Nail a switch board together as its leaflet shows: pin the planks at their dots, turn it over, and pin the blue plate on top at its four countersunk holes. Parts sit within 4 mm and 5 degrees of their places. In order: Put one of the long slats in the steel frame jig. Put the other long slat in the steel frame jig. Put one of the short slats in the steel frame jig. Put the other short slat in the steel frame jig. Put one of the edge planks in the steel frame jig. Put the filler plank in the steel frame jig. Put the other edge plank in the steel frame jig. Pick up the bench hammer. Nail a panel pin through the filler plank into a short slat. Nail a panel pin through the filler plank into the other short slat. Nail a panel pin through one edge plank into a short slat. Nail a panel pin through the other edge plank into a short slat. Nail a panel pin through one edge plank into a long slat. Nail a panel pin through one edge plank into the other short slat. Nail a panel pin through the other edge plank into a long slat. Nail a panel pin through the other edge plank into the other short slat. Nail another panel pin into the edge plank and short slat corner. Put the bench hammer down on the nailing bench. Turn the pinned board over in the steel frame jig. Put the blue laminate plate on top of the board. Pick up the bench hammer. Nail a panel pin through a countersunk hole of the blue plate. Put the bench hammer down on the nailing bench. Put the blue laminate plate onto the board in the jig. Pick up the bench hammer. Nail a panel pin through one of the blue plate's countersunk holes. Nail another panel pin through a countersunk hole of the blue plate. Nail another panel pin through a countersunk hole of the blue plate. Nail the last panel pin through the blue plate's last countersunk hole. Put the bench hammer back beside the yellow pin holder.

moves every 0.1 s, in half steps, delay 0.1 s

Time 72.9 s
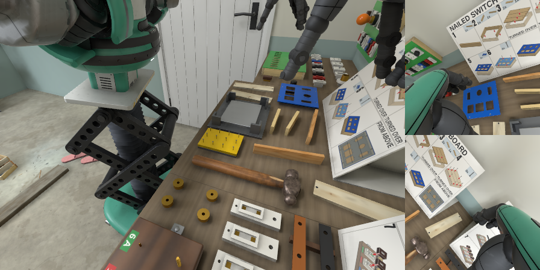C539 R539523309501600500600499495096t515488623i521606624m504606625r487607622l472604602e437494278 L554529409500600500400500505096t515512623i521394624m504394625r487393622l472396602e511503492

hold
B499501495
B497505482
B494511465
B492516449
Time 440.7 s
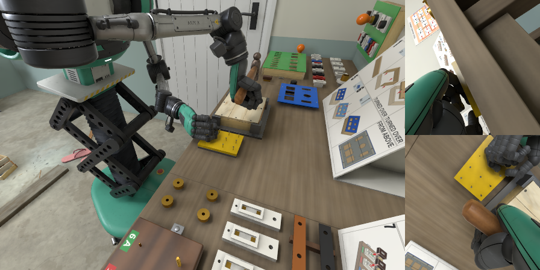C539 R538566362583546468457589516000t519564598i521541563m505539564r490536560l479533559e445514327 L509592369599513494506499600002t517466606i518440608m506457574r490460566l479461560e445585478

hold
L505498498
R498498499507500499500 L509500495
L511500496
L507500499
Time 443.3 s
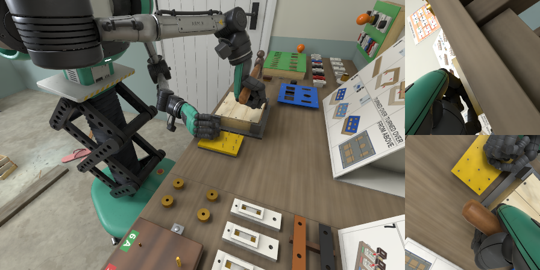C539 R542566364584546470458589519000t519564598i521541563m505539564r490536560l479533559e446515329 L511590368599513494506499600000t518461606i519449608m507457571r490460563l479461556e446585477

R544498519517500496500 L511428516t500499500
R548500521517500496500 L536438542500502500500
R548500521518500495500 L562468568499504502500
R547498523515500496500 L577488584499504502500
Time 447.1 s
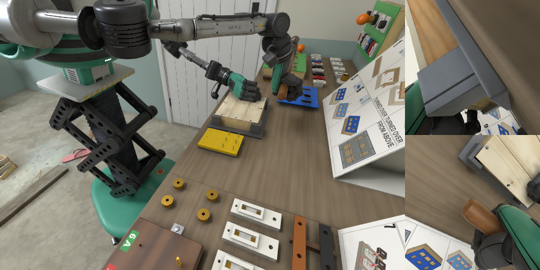C539 R569567374586545478463586534000t519564598i521541563m505539564r490536560l479533559e458519356 L551586411598517487513496599000t517460606i519449608m507457570r490459562l479461556e464565512

R431460448476478509500
R457476468488486508500
R484504486
R494602489
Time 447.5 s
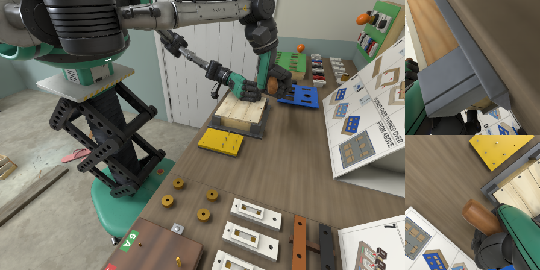C539 R556559365587546482455589511000t519564598i521541563m505539564r490536560l479533559e452513338 L551586411598517488513496599000t517461606i519449608m507457570r490459562l479461556e464565513

R492670483
R495554491e502520501
R504378511504500500500e508438501
R504352515i500502500m501502500r500503498l500503498e508430501
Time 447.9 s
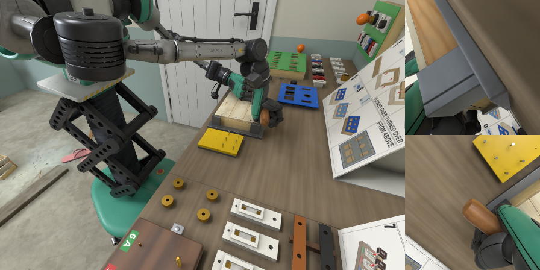C539 R555579362586547482454588511000t519564598i521541563m505539564r490536560l479533558e452522338 L551586411598517487513496599000t517461606i519449608m507457570r490459562l479461556e464565513

R504448517508502501500i499502500m501503500r501504498l501503498e506484507
R538520528523512497500i499502500r501504498
R575534553537524490500m501502500r501503496l502502495
R577530560540526489500i499500499r500502494l501501493
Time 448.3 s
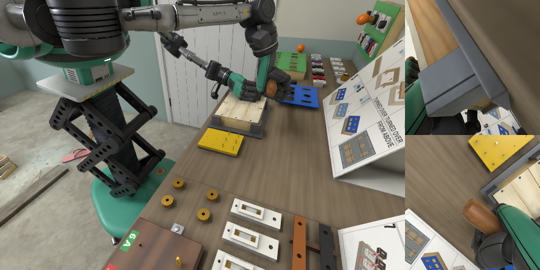C539 R558562366587547482456588515000t519565597i520543563m506541564r491538562l479535560e454515341 L551586411598517488513496599000t517460606i519449608m507457570r490459562l479461556e464565513

R556520551533520490500i500498499m500500501r499501493
R530508526520510494500
hold
Ri500499500m500499500r500501498l500502496
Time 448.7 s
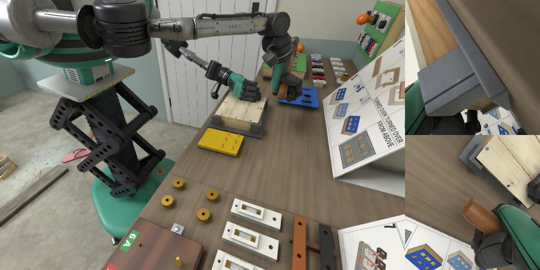C539 R570568375586546478464586537000t519565597i520542563m505541564r490537561l479534559e459519360 L551586411598517487513496599000t517460606i519449608m507457570r490459562l479461556e464565513

Rm500498499r500502497l499501495
Ri501498500r499502496
Ri501497500m500498499r499502495l499500493
Rr499502494l500501493
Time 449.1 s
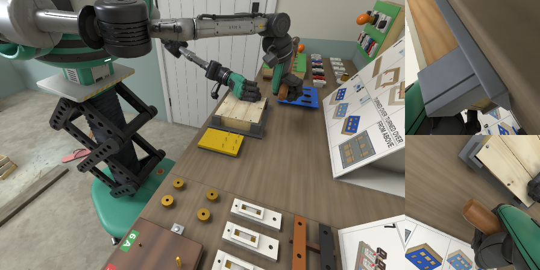C539 R570568375587545478465586537000t519565597i521542563m505540564r490537561l478534559e459519360 L551586411598517487513496599000t517460606i519449608m507457570r490459562l479461556e464565513

R501498498i500497499m501498499r500501493l501501493
hold
hold
hold
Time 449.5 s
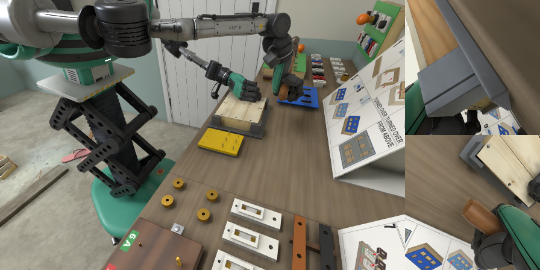C539 R571568375587545478465586537000t519565598i521541563m505539564r490536560l479533558e459519360 L551586411598517487513496599000t517460606i519449608m507457570r490459562l479461556e464565513

R471478481491490505500
R441458461478478510500
R426448450473474512500
R432456455476476509500e474462421
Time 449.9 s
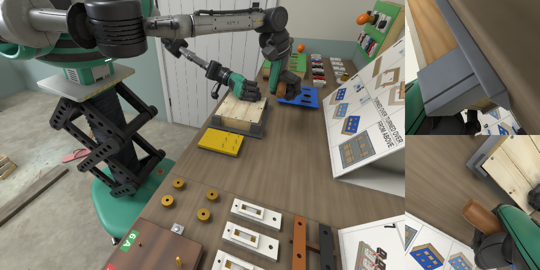C539 R565564372587546479460588526000t519564598i521541563m506539564r490536560l479533558e457517350 L551586411598517487514496599000t517460606i519449608m507457570r490459562l479461556e464565513

R459472473488486508500e484472456
R484504486
R492606483505500502500
R492670473
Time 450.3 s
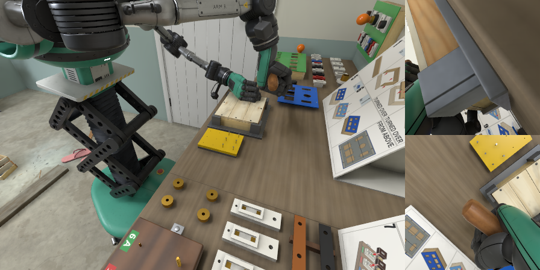C539 R556559366587547483454588509000t519564598i521541563m506539564r490536560l479533558e453512340 L551586411598517488513496599000t517460606i519449608m507457570r490459562l479461556e464565512

R496556489
R507376518e510440507
R505354524i499501500m500502500r500503498l500503498e511428509
R505444518508502501500m500503501r500504498l501503498e510474513
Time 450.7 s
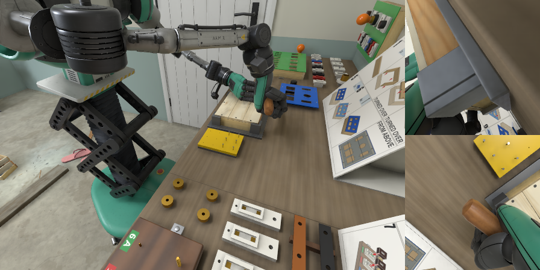C539 R556568364587547483454588509000t519564598i521541563m506539564r490536560l479533558e453517339 L551586411598517487513496599000t517461606i519449608m507457570r490459562l479461556e464565513

R535524524523514497500i499501500m500503501r500504498
R573536547537524490500l501502496
R576530555540526489500r499502495l501501494
R557522545532520492500i500498499m501500500r499501493l501501493
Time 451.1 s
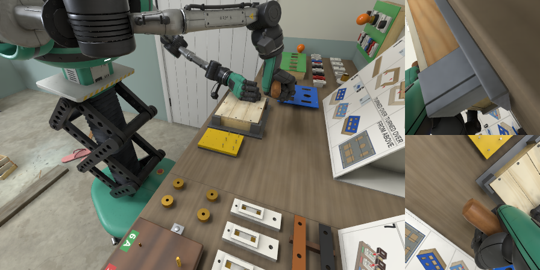C539 R563564370586546481458588523000t519565597i520543563m505541564r490538562l479535560e456516348 L551586411598517488513496599000t517461606i519449608m507457570r490459562l479461556e464565513

R529510524520510494500
hold
Ri500499500m500498500r500502497l499502496
Rr500503496l499501495
